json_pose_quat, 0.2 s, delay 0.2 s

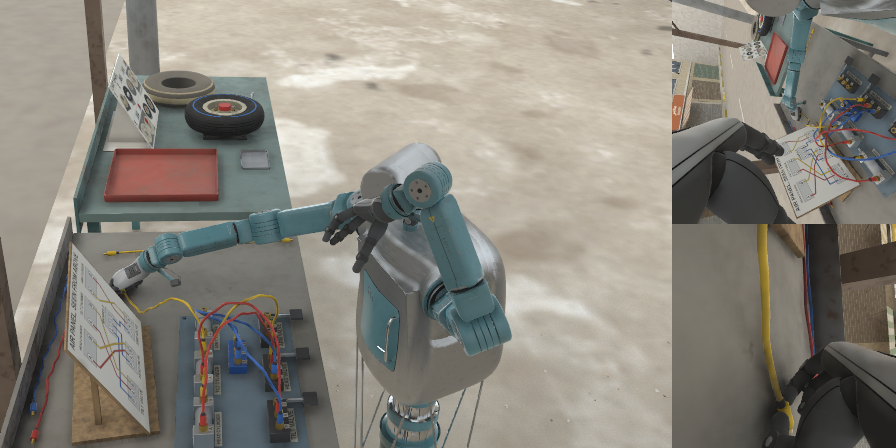R 695 -527 840, 13 -57 -81, 98 22 1, 2, tips 18 34 106, 19 59 107, 6 44 70. L 387 277 1392, 58 5 -81, 0 100 6, 96, tips 15 12 123, 21 -106 124, 4 -106 125. Base. Camera 935 1398 2153, -37 -79 -49, -92 39 7
{"right": {"position": [0.695, -0.527, 0.840], "rotation": [0.243, 0.597, 0.741, -0.189], "gripper": 0.002, "thumb": [0.018, 0.034, 0.106], "index": [0.019, 0.059, 0.107], "middle": [0.006, 0.044, 0.070]}, "left": {"position": [0.387, 0.277, 1.392], "rotation": [0.306, 0.011, 0.951, 0.030], "gripper": 0.096, "thumb": [0.015, 0.012, 0.123], "index": [0.021, -0.106, 0.124], "middle": [0.004, -0.106, 0.125]}, "base": [0.000, 0.000, 0.000]}

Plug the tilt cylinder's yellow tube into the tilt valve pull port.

{"right": {"position": [0.694, -0.527, 0.839], "rotation": [0.240, 0.597, 0.741, -0.191], "gripper": 0.000, "thumb": [0.020, 0.051, 0.096], "index": [0.021, 0.044, 0.098], "middle": [0.007, 0.044, 0.065]}, "left": {"position": [0.388, 0.276, 1.392]}}
